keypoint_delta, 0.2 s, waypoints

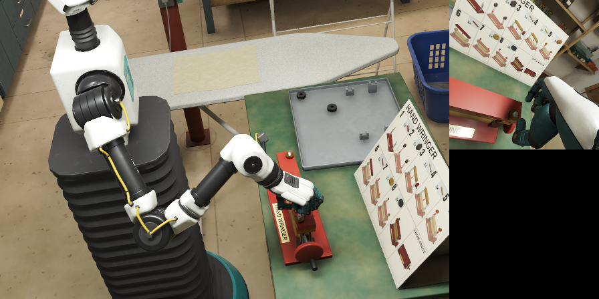R 39 1100 974, 0 100 0, 99 0 -13, 20, tips 17 23 107, 17 72 108, 6 43 74, -10 41 63, -22 39 58. Base. Camera 1291, -9 66 74, 99 14 0

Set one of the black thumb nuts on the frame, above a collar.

R510500513490498495499500499i500500500m500500499r500500502l500500502 B500500500
